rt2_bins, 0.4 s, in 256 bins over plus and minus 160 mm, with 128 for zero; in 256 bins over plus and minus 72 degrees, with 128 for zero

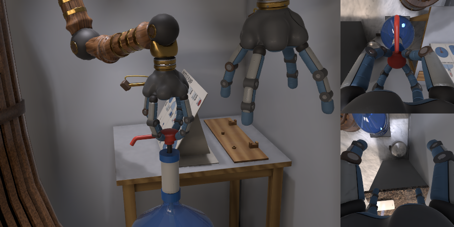R 879 -114 385, 4 8 -100, 95 -31 1, 195, tips 0 -110 179, 109 0 179, 0 109 179, -109 0 179. L 586 37 222, 1 0 -100, -97 26 -1, 45, tips 0 30 177, 31 0 178, 0 -35 178, -34 0 178. Base. Camera 946 -871 605, -34 88 -32, 94 35 -3

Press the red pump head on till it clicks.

0 128 128 128 128 128 128 0 128 128 128 128 128 128 128 128 128 128 128 128 128 128 119 128 128 128 215 128 128 128 127 129 127 129 127 130 128 131 128 128 128 128
